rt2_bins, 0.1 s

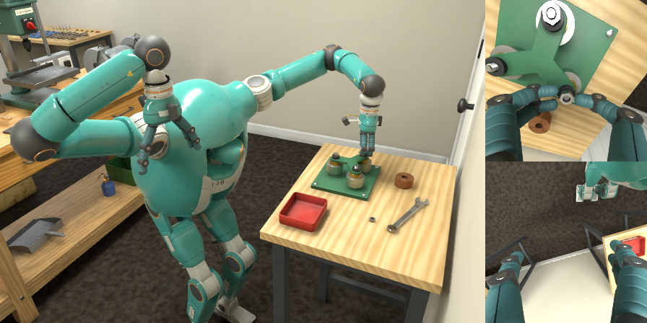R 281 -300 1161, 0 0 -100, 0 100 0, 126, tips 0 -75 146, 12 74 147, -12 74 147. L 444 357 936, -1 0 -100, -58 82 1, 22, tips 0 20 129, 12 -18 131, -12 -19 131. Base. Camera 957 -749 1591, -61 62 -50, 73 68 -5

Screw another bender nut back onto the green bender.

0 128 128 128 128 128 128 0 128 128 128 128 128 128 128 128 128 128 128 128 128 128 128 230 128 127 128 128 129 128 128 129 128 128 128 128
